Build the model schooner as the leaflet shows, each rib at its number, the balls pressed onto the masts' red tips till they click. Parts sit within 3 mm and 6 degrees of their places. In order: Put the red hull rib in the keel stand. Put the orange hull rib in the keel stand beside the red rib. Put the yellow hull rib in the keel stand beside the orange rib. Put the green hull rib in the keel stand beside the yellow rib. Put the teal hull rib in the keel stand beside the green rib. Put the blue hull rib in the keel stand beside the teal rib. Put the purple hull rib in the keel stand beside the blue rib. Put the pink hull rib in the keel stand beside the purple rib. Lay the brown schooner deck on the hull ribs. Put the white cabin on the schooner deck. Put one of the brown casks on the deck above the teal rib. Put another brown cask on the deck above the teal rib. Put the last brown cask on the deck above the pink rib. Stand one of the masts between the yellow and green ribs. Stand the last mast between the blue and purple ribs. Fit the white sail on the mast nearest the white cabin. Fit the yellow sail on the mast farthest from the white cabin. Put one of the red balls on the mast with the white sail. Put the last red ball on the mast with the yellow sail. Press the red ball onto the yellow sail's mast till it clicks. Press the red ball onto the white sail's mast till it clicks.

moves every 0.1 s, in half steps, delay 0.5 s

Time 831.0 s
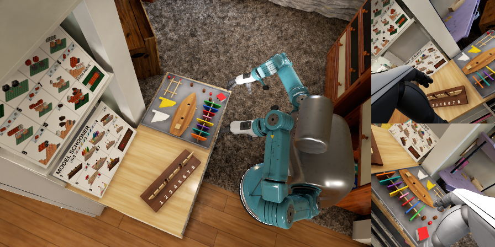C562 R574759440501600499402501520096t515488623i521606624m504606625e637751482 L552712349500600500598500479096t515512623i521394624m504394625e573691275

hold
R500496500 L500496500
R500488500e501492498 L503488499e493498503
R503478499e502482497 L503478499e491494506
R503470499e505472496 L503470499e493486508
R503462499e503466495 L503462499e498478508
R500454500e501462494 L503452499499500502500e502470508
R501446498501500503500e495460492 L503446499e504466509
R500448500e498460492 L500448500e505466508
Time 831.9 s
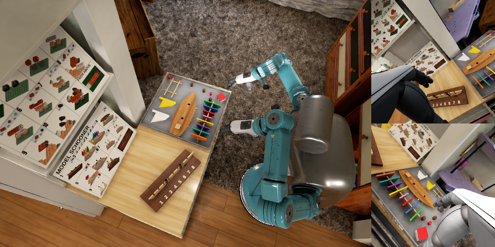C562 R574757440500600499402501520096t515488623i521606624m504606625e636750482 L552710348500600500598500479096t515512623i521394624m504394625e572691276

R500454500500500500500e504458493 L499456502e505466503
R500456500e504456493 L500456500e507464504
R500454500e504458493 L500456500e507464504
R500454500e504458493 L500456500e508464502
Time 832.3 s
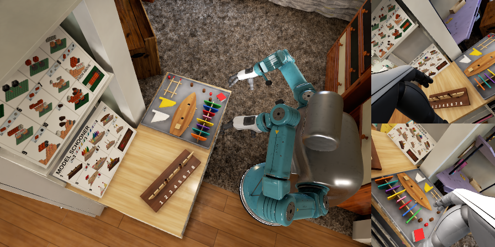C562 R575750440500600499402501520096t515488623i521606624m504606625e637743481 L553702348499600500598501479096t515512623i521394624m504394625e572686278

R500456500e504458493 L500454500502500501500e508464502
R500458500e506460494 L500458500e506466501
R500458500e506458494 L500458500e505466503
R500458500e506458494 L500458500e507464504
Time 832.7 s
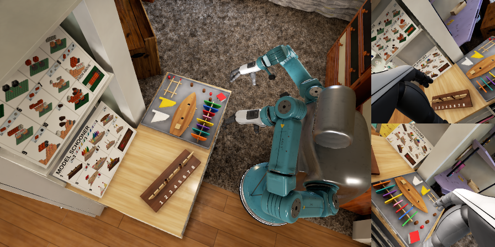C562 R575739440500600500402500520096t515488623i521606624m504606625e637734480 L553692348499600499598501479096t515512623i521394624m504394625e573678279

R500458500e503460495 L500458500e506464506
R500460500e503462495 L497460501e506466506
R500462500e503462495 L497462501e504468505
R498462499e505462496 L500464500e505468503
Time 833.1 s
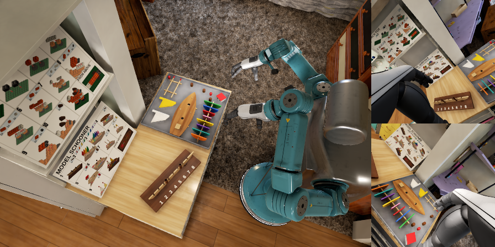C562 R575729440500600500402500520096t515488623i521606624m504606625e638726478 L553681348499600500598501479096t515512623i521394624m504394625e574671280

R498460499e503462495 L500462500e504466505
R500458500e503460495 L500460500e504464505
R500456500e503460495 L498456499e504464505
R499458502e503460495 L498456499e505464508
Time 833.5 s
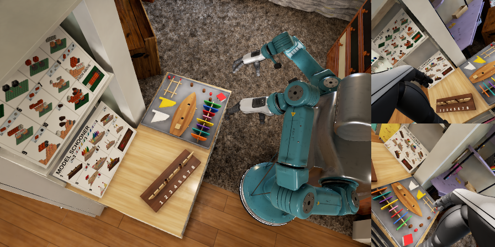C562 R575720440500600500402500520096t515488623i521606624m504606625e638717477 L553673348499600500598501479096t515512623i521394624m504394625e576663281

R499462502e503462495 L499462502e503468507
R498462499e503462495 L499464502498500499500e503468507
R498460499e501460494 L499462502e500468507
R500462500e505460496 L498460499e499470506
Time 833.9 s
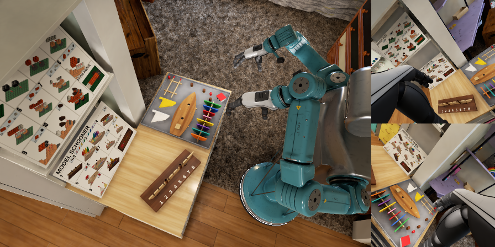C562 R575711440500600500402500520096t515488623i521606624m504606625e639709476 L553664348499600500598501479096t515512623i521394624m504394625e577656282

R500468500e507462497 L498468499e498474503
R499476502e505472496 L497476501e495482504
R499486502e499486497 L497486501e494494506
L497496501501500498500
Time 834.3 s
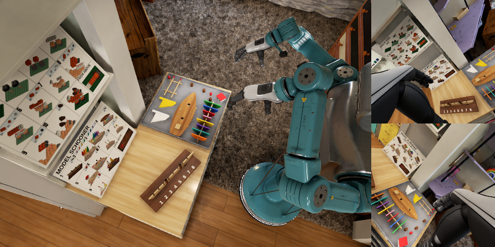C562 R574703440500600500402500520096t515488623i521606624m504606625e640701475 L552656349499600499598500479096t515512623i521394624m504394625e577649283

R498500499
hold
hold
hold
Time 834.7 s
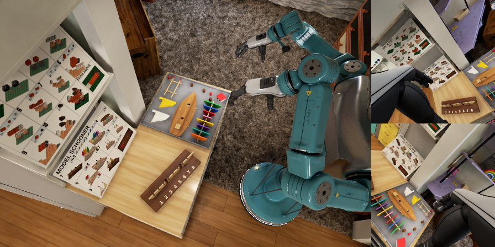C562 R574697440500600500402500520096t515488623i521606624m504606625e641693474 L552649348499600499598500479096t515512623i521394624m504394625e577644284

hold
B503500505
B509502516
B516504530
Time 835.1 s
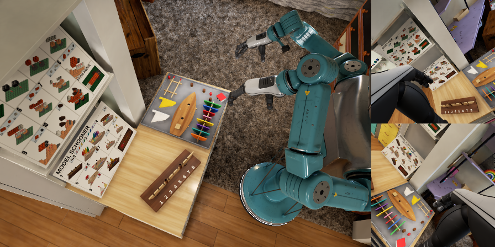C562 R574697440500600500402500520096t515488623i521606624m504606625e641693474 L552650348500600500598500479096t515512623i521394624m504394625e576644285

R495500497499500497500 B523505543
B529506554
B534508562
B537509568
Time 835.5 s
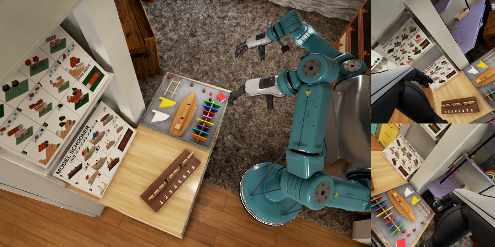C562 R573696440500600500402500520096t515488623i521606624m504606625e640693474 L552649348500600500598500480096t515512623i521394624m504394625e576644284

R498500499 B538510572
B538510572
B536509569
B533508563
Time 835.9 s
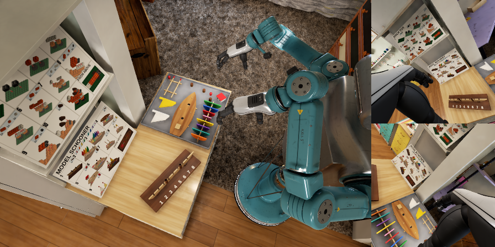C562 R548696425501600499400501505096t515488623i521606624m504606625e613693469 L540649331500600500600500495096t515512623i521394624m504394625e575644273

B529507554
B523505543
B516503531
B509502517
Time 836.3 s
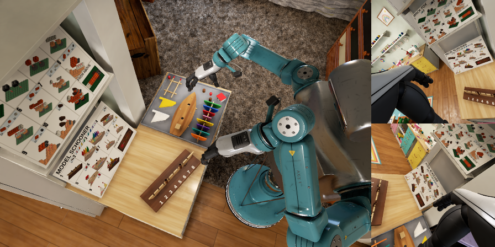C562 R516697396501600500401501483096t515488623i521606624m504606625e570693454 L528649302500600500599500517096t515512623i521394624m504394625e575644254

hold
hold
hold
hold
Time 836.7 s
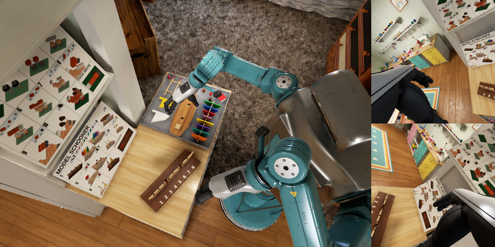C562 R497697371501600500405501468096t515488623i521606624m504606625e539693435 L524650280500600500595500532096t515512623i521394624m504394625e578644239

hold
L500500500
hold
hold
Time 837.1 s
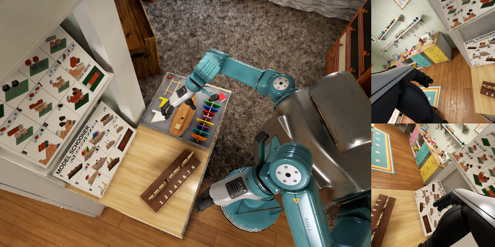C562 R495696368501600500406501466096t515488623i521606624m504606625e534693431 L524649278500600500594500533096t515512623i521394624m504394625e578644236

hold
hold
Re495510490
Re492520483
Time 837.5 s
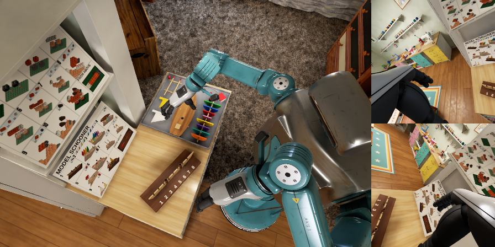C562 R495697368501600500406501466096t515488623i521606624m504606625e534693431 L524649278500600500594500533096t515512623i521394624m504394625e578644237

Rt500501501i500499501m500498500e491524480
R499510497501494498500t500507501i500493501m500493500
R503522495501484494500t500511501i500488501m500488500
R504534493501476491500t500515501i500486501m500488500
R504542493501470491500t500513500i500488500m500488500
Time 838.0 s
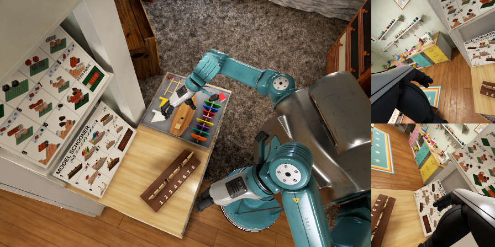C562 R495696368501600500406501466096t515488623i521606624m504606625e534694431 L524649278500600500594500533096t515512623i521394624m504394625e578644237

R504550493499466490500t500512500i500489500m500488500
R506552494497466489500t500513500i500490500m500488500e523518521
R508556498496466491500t500514500i500489500m500488500
R508558502494466491500t500511500i500488500m500488500
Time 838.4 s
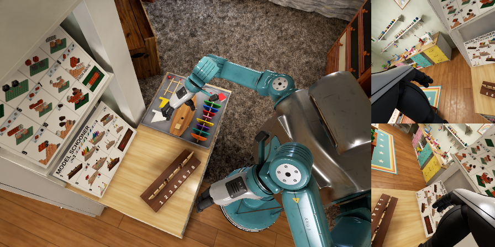C562 R496699368503600500408503461090t515494624i521598625m504600625e534698429 L524649278500600500594500533096t515512623i521394624m504394625e578644237

R509562505491466492500t500510500i500488500m500488500
R511564509490466494500t500509500i500487500m500488500
R514570516487468494500t500509500i500488500m500488500
R515576521484470495500t500510500i500493500m500495500
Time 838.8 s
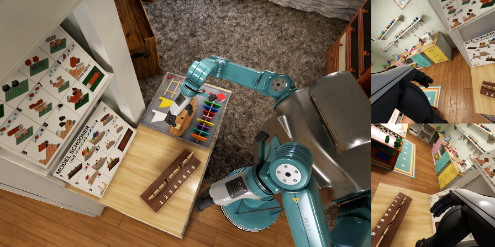C562 R497708366510599501420509441059t515510624i521583626m504584625e537702432 L524649278500600500594500533096t515512623i521394624m504394625e578644237

R518580528483472497500t500504500i500496500m500495500
R521582534484474500500t500504500
R524584541484478504500t500502499i500497499m500497499e563516531
R529584548484484504500t500502500i500499500m500499500e568522527
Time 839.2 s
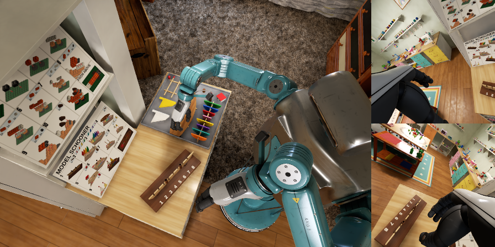C562 R499721367515599498437509423031t515523625i521569626m504570625e544706437 L524649278500600500594500533096t515512623i521394624m504394625e578644237

R535584554485488505500
R537582558487490506500i500501500
R540576562490494508500
R545572565493496508500
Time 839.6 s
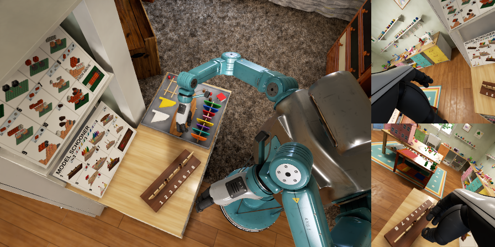C562 R503738372519598490454500411016t515531625i521561626m504562626e555710444 L524649278500600500594500533096t515512623i521394624m504394625e578644237

R548566567495498509500
R549562570498500508500
R552556572501502510500
R554552573504502509500
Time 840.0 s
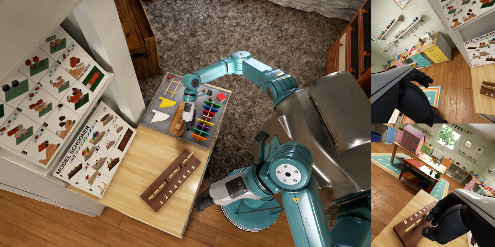C562 R508753381516597481463488408013t515533624i521560626m504561626e570715449 L524649278500600500594500533096t515512623i521394624m504394625e578644237

R557546572505502510500
R559542573506504509500
R560540574509504508500
R560538574509504508500
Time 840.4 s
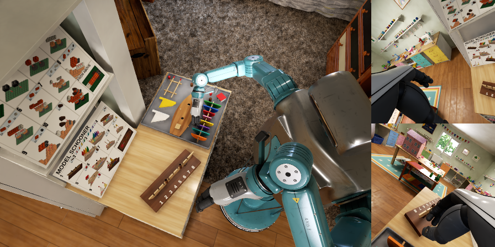C562 R517767395510596476465480408013t515533625i521561625m504561626e587721450 L524649278500600500594500533096t515512623i521394624m504394625e578644237

R556540566509502508500
R548546555510502506500
R529548534
R511548513
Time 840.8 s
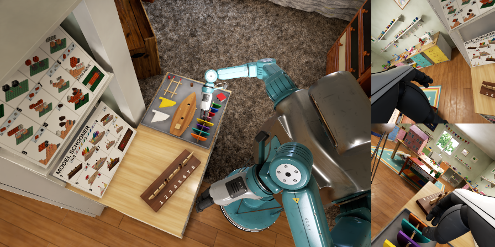C562 R530779413501598478465480409013t515533625i521561625m504561626e603724448 L524649278500600500594500533096t515512623i521394624m504394625e578644237

R501532503
R498512499
hold
hold
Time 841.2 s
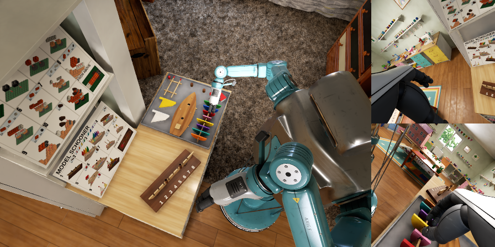C562 R541788427495599484464484408013t515533625i521561625m504561626e615724445 L524649278500600500594500533096t515512623i521394624m504394625e578644237

R500500500
R501504503
R500510504
R500518504
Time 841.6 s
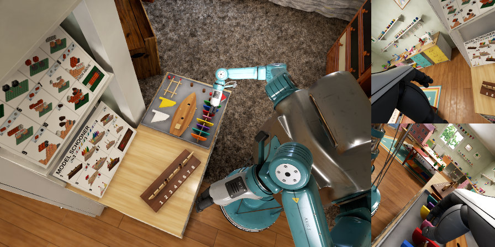C562 R543794429495599486463485408013t515533625i521561625m504561626e614726443 L524649278500600500594500533096t515512623i521394624m504394625e578644237

R501522503
R500526500
R500528500
R500524500
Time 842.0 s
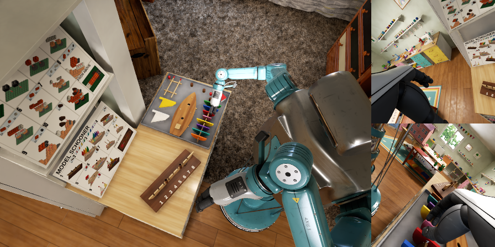C562 R543795429495599486463485408013t515533625i521561625m504561626e614726443 L524649278500600500594500533096t515512623i521394624m504394625e578644237

R500518500
R500510500
hold
hold
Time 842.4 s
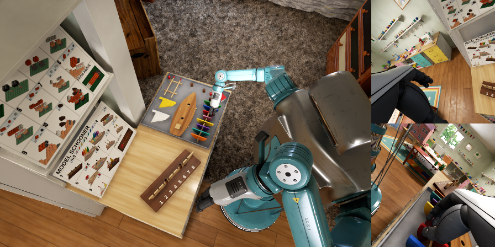C562 R543800430495599486463485408013t515533625i521561625m504561626e613728442 L524649278500600500594500533096t515512623i521394624m504394625e578644237

Rt500502500i500498500m500498500
Rt500506500i500495500m500494500
hold
Rt500505500i500495500m500494500
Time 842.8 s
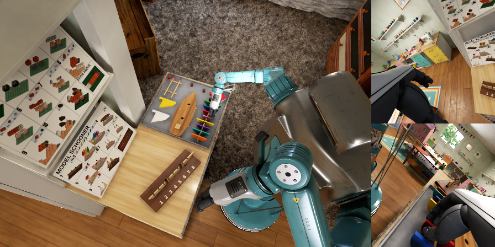C562 R543803430495599486463485408013t515533625i521561625m504561626e611730441 L524649278500600500594500533096t515512623i521394624m504394625e578644237

Rt500504500i500495500m500494500
Rt500503499i500499499m500498499
Rt500508497i500496498m500498498
R499502502t501514495i499493497m500496497
Rt501516494i499491497m500495497
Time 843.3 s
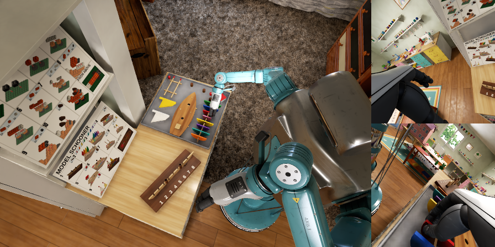C562 R543803430495599486463485408005t515537625i521557626m504557626e611730441 L524649278500600500594500533096t515512623i521394624m504394625e578644237

hold
Rm501494497
Ri499491496
hold
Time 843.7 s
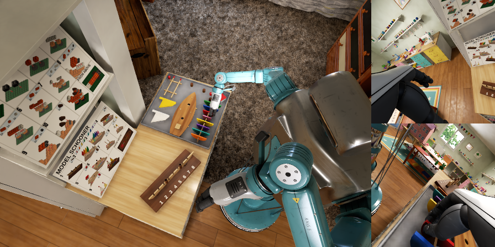C562 R543803430495599486463485408002t515538625i521555625m504556626e611730441 L524649278500600500594500533096t515512623i521394624m504394625e578644237

hold
R500498500
R500482500
R500460500
R500448500e518472516
